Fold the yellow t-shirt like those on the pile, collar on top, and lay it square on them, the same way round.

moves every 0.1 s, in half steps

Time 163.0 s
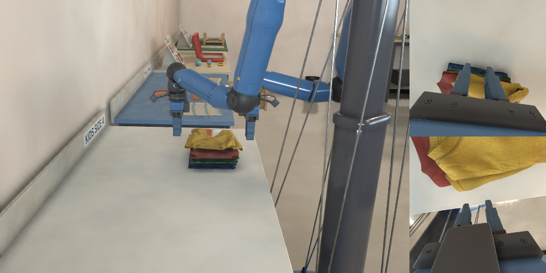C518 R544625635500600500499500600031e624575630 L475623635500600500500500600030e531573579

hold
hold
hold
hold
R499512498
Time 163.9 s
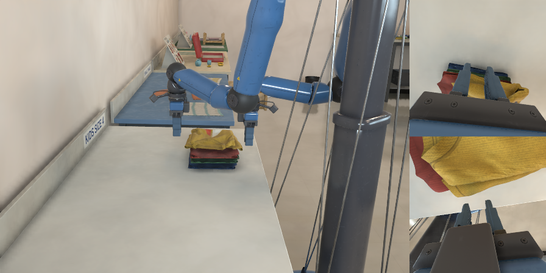C518 R543631635500600500500500600031e623575630 L475623635500600500500500600030e531573579

R493512497
R493508500
R491506501
R488504500
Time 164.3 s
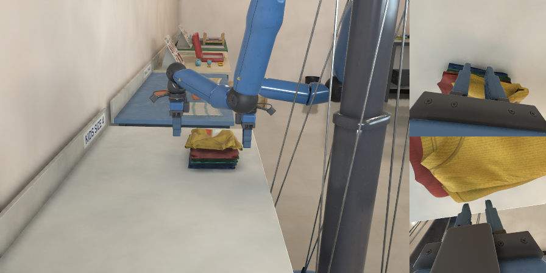C518 R541633635500600499500501600031e621575630 L475623635500600500500500600030e531573579

R488502500
R488500500
R486500500
R486500500
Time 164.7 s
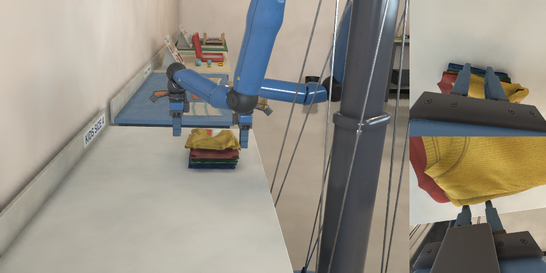C518 R538633635500600499500501600031e618575630 L475623635500600500500500600030e531573579

R487500499
R486498500500500500497
R486498500
R488498500
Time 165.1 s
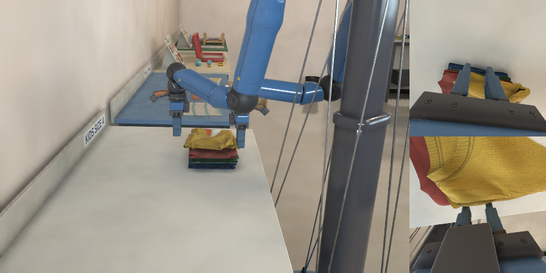C518 R535633635501600499500501600031e615574631 L475623635500600500500500600030e531573579

R488500500500500500509
R486498500
R486498500
R487500501
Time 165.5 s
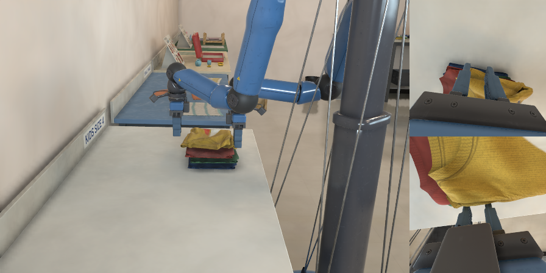C518 R532633635501600499500501600030e612574631 L475623635500600500500500600030e531573579

R487498501
R490498499
R494498499
R498494501
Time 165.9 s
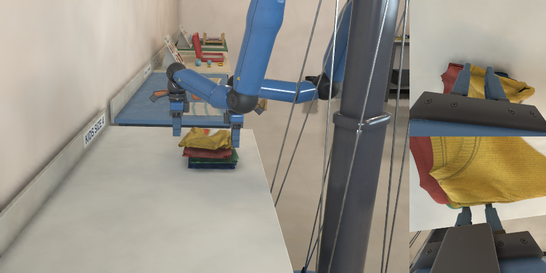C518 R530632635501600499500501600030e610573631 L475623635500600500500500600030e531573579

R500492500
R502488499
R502484499
R503482501
